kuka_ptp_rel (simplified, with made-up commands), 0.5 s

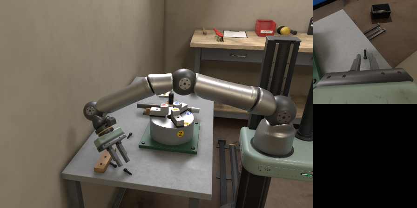R joints 84 68 14 46 16 99 42, 253 -562 43, 35 60 -72, 87 -50 0, 25. Torso joints 418. Base. Camera 1021 -273 677, -88 -18 -44, -20 98 0

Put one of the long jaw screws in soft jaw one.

PTP_REL {A1 -0.22, A2 0.78, A3 -0.27, A4 2.20, A5 0.03, A6 -2.86, A7 -0.99}
